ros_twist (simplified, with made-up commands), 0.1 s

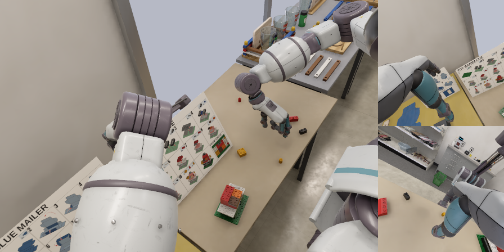R 418 -246 123, -4 -6 -100, -100 6 4, 50, tips 22 10 153, 22 106 155, 8 54 93. L 520 328 506, 0 0 -100, -100 0 0, 119, tips 22 14 152, 30 -130 154, 6 -130 154. Base. Camera 110 517 1052, 50 -46 -74, -76 -64 -12

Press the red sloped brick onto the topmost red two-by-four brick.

right_twist: {linear: {x: 0.016, y: -0.283, z: -0.076}, angular: {x: -0.12, y: -0.06, z: 1.17}}
right_gripper: {position: 0.050}
right_thumb: {thumb_x: 0.000, thumb_y: 0.000, thumb_z: 0.000}
right_index: {index_x: 0.000, index_y: 0.000, index_z: 0.000}
right_middle: {middle_x: 0.000, middle_y: 0.000, middle_z: 0.000}
left_twist: {linear: {x: 0.000, y: 0.000, z: 0.000}, angular: {x: 0.00, y: 0.00, z: 0.00}}
left_gripper: {position: 0.119}
left_thumb: {thumb_x: 0.000, thumb_y: 0.000, thumb_z: 0.000}
left_index: {index_x: 0.000, index_y: 0.000, index_z: 0.000}
left_middle: {middle_x: 0.000, middle_y: 0.000, middle_z: 0.000}
cmd_vel: {linear: {x: 0.000, y: 0.000}, angular: {z: 0.00}}
